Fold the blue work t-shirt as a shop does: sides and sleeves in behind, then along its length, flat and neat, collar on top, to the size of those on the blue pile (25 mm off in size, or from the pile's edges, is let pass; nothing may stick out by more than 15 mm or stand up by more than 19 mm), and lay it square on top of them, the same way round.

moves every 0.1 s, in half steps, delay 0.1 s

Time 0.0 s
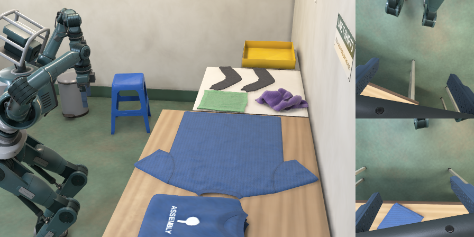C527 R401694679500600499493501600110e358656620 L381681749500600500492500600110e355640819

hold
B504501496
B516503487
B531505475
B545506464
B555507455
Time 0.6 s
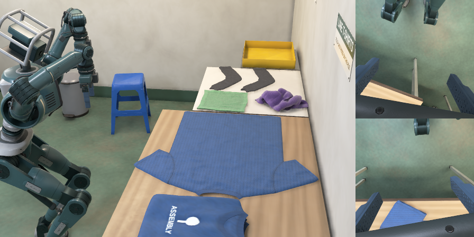C527 R407694677500600499498501600110e360656620 L390681748500600500497500600110e364640819

B560508451
B560508451
B554507455
B545506463
B531504474
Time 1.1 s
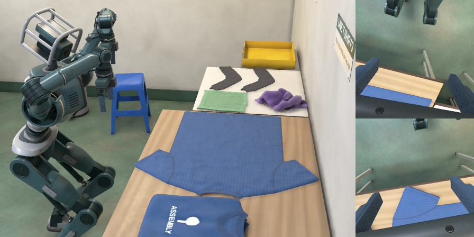C527 R426695666500600499514501599110e370656618 L422681739500600500514500599110e407640813

B516502487
hold
hold
hold
hold
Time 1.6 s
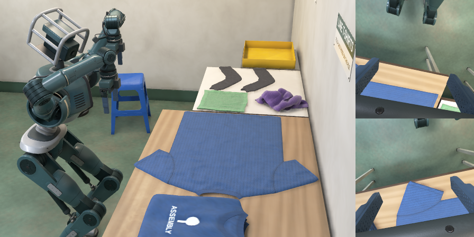C527 R429694663500600499518501598110e372656617 L427681736500600500517500599110e420640810

hold
hold
R505502497500506500497 L515500505500494500500
R511504495500512500494 L531500510500488500495
R517504494500516500500 L542502513500484500500
R517504492500518500496 L544504515500482500491
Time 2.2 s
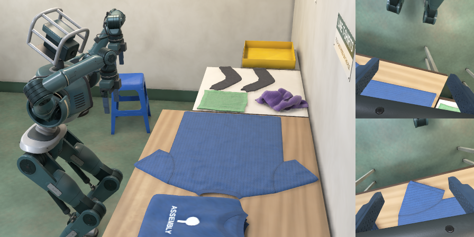C527 R430695663500600499522501598104e373656617 L430681737500600500513500599110e420641811

R519508492500520500500 L547504516500482500500
R521510491500520500496 L551506518500480500496e504506507
R521510491500522500500 L553508517500478500500
R520510489500524500495 L555508519500476500496
R522512489500524500500 L557512518500474500500
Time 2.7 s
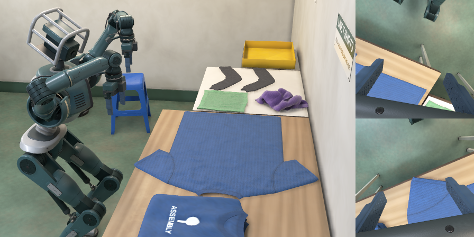C527 R435697661500600499539501592096e375656618 L443683742500600500495500600097e422643813

R525516491500526500495 L560516520500474500495
R525518491500528500500 L562518519500474500500
R522520489500528500495e514512497 L562520521500472500495e509508502
R522522489502530500500 L562522521500470500500
R524524489502530500494 L562524519500470498495
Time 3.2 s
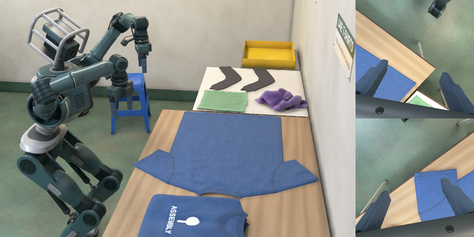C527 R441701658499600499560501580081e378657619 L459687747499600500472500596083e426646814

R525524491500530500500 L562530519500470498500
R523528491500532500494 L562532521500468500494
R523528491500532498500 L560534522500468500500
R522530489500532500494 L558536520500468500495
R521530491500532500500 L556540521500468500500e515512495
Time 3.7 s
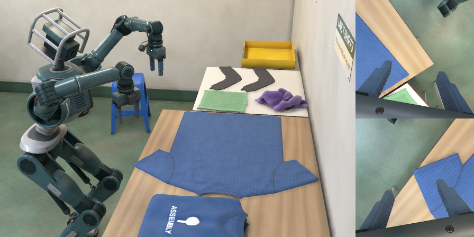C527 R447708655500600500580500560069e382659619 L474694753500600500446500584072e430650813

R519532494500532500494e515518495 L553540519500468500494
R519532494500532500500e517522492 L551540518500468498500
R519534492500532500495e517522492 L551542518500468500495
R517532492500532500500 L549544518500468500500
R515534495500530500496 L545544517500468500496
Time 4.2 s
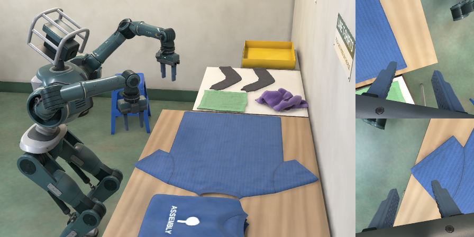C527 R452716653500600500594500535052e386662618 L488705758500600500424500565056e435654811

R515532495500528500500e512516497 L542542515500470500500
R515532495500526500497e513524493 L540542516500472500495
R513534495502524500500 L537544512500474498500e520530498
R511536495500522500497 L534544513500476498497e521534504
R509538496500520500500 L529548512500480500500
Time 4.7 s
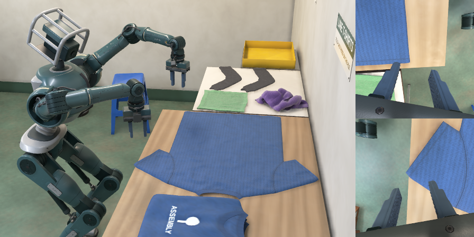C527 R456725652500600500599500510045e390667617 L499716762500600500410500543047e440661810

R510538498500518500500 L529552510500482500497
R508538498500518500500 L524558509500482500500
R508536498500516500496 L523556509500484500497e517538504
R506534499500514500500e509518494 L519556510500484500500e517540504
R505532497500514500500 L518552508500486500500
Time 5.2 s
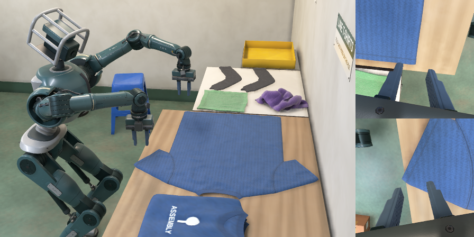C527 R459735651500600500600500493038e392670617 L506730765500600500404500527038e445669810

R505528497500514500500 L515546505500488500500
R504524499500512498500 L513540503500490500500
L507526503
R500506500500502500497 L502508502500496498497
R500500500500500500497 L500500500500498498497
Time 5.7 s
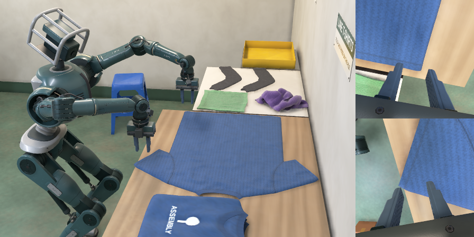C527 R460741651500600500599500483038e394673616 L510741767500600500402500517038e448676809

L500500500500500500500
hold
hold
hold
R500508500 L500506500
R500516498e503516495 L500514500
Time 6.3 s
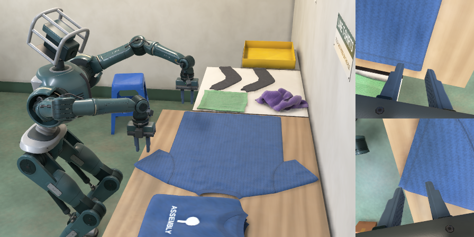C527 R460741651500600500599500483035e394673616 L509741767500600500401500517035e448676809

R500524498e502522491 L502524500
R500526498e502522491 L502528498
R500528498 L502530498
R500532498 L500532498
R498534498 L502534498
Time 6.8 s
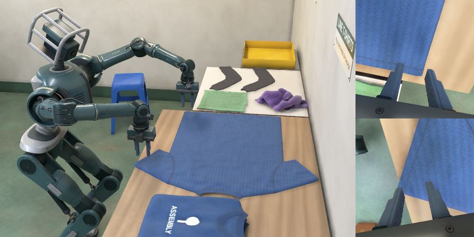C527 R460747650500600500599500483035e395677615 L510747766500600500401500517035e449678809

R498534500500502500500 L502532498
R500530498 L502532498
R500528498 L502528498
R500524498 L500524498
R498520500 L500520498
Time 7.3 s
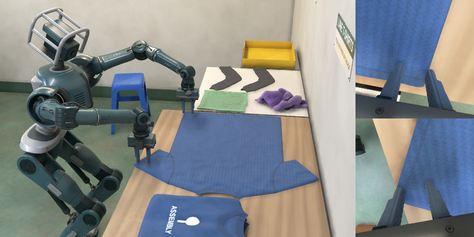C527 R459755650500600500598500482035e396681615 L510755766500600500401500517035e450682808

R500512500 L500510498500502500500
L500504500
hold
hold
L500502500
R500506500500500500497 L502504500500500500497
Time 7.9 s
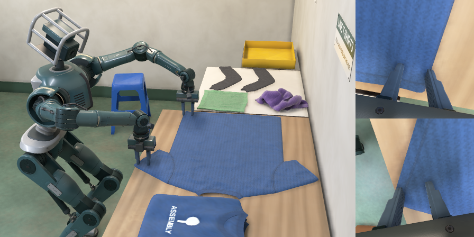C527 R459757650500600500598500482035e396681614 L510758766500600500402500518035e450684808

hold
L500504500
hold
hold
R500506500500500500495 L500504500500500502495
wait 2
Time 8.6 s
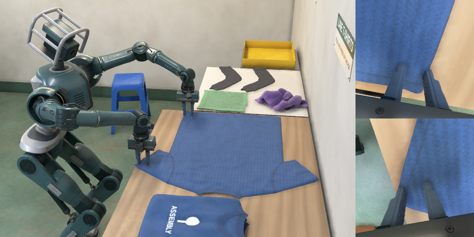C527 R459757650500600500598500482028e396681614 L510758766500600500402500518027e450684808

hold
R500506500500500502496 L498504500500500500496
hold
R498504500500500500500 L500504500
hold
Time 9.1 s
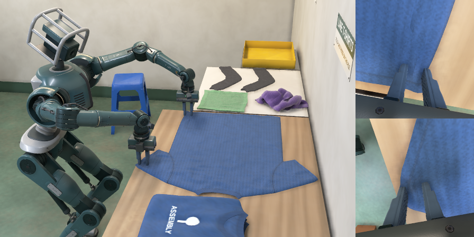C527 R459757650500600500598500482024e397682615 L510758765501600500402501518023e450684808

R500506500500500500495 L500504500500500502496
hold
hold
hold
R500506498500500500496 L498504500500500500496
hold
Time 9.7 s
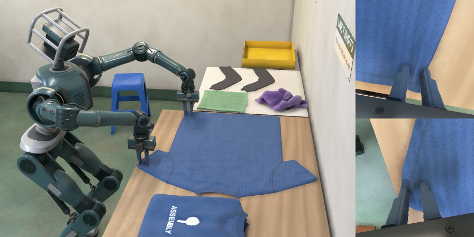C527 R459757650500600500598500482019e396682614 L510758765500600500402500518020e450684808

hold
hold
R498506500500500502495 L500504500500500502495
hold
hold
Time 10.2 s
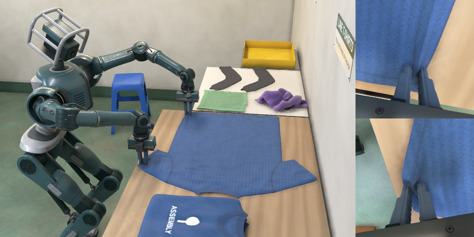C527 R459757650500600500598500482011e396682614 L510758766501600500402501518011e450684808

R500506500500500500500
R500506500500500500496 L498504500500500500497
L498504500500500500504
L500504500
R498506498 L500504500500500502490
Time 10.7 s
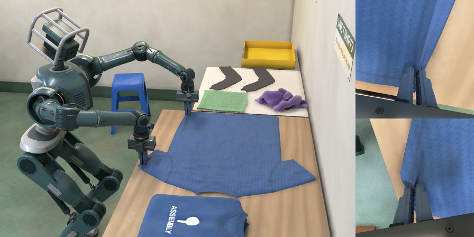C527 R460757650500600500598500482006e396682614 L510758765501600500402501518006e450684809

R498506498500500500495
hold
hold
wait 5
R498494498 L498496500
R498484498 L498486500
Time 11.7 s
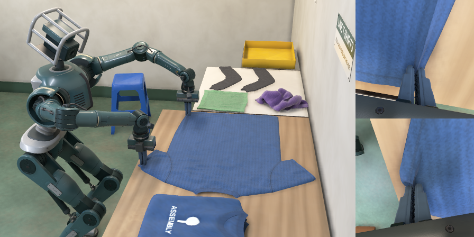C527 R459757650501600500598499482003e396682614 L510758765500600500402500518004e450684808

R496480501 L498480500
R492482502500500502500 L494482501
R484486503 L488488503
R479488505 L480492504
R469490507500500502500 L472492504
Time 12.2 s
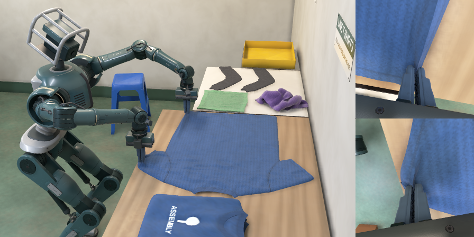C527 R457753650500600500598500482003e394680614 L508754766500600500402500518004e449682810

R462492506e477492491 L464494506e487492534
R460496507501500504500 L461496509e487496536
R460498507 L461498509
R460498507499500504500 L462498506
R460498507501500504500 L462500506
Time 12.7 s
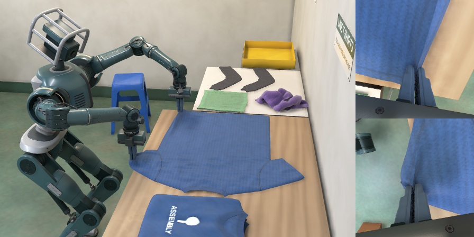C527 R447752652498600501598502482003e388679611 L499753767500600500402500518004e446679818

R460500507501500504500e479516486 L461500509
R460500507501500504500e478522484 L460500507
R459500507501500506500e479514488 L459500507
R459500507 L459500509
R461498509501498504500 L459502509
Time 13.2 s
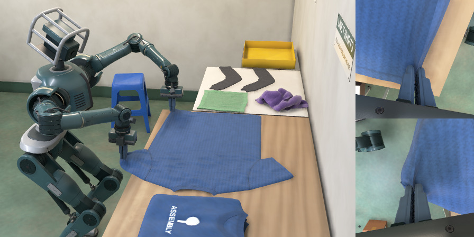C527 R437751654494600501598506482003e382683607 L489753769500600500402500518004e442677825

R460500507499498504500 L460500507
R460500507499500506500 L460500507
R460500507 L461500509
R463500508501500504500 L463500508502500500500e489512525
R464500506501500504500 L465500508
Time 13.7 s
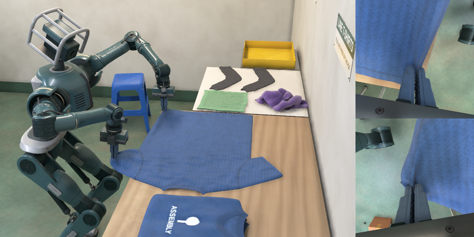C527 R427751655491600501598509482003e377684605 L478753771500600499402500518004e438676831

R466500505501500504500 L467502507
R468500505501500504500 L466500505
R471500506501500504500 L468500505
R473500506501500504500 L471500506
R475500506 L473500506
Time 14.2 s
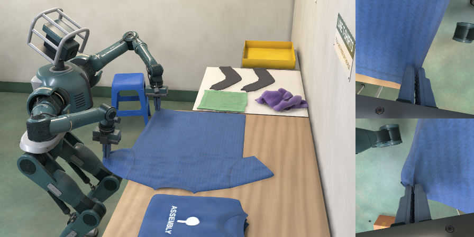C527 R419751657488599502598512482003e372686604 L470753773500600500402500518004e435677836

R477500505500500502500 L474500504
R480500502500500502500 L479500505
R482500502 L482500504
R488500503500500502500
L496500501
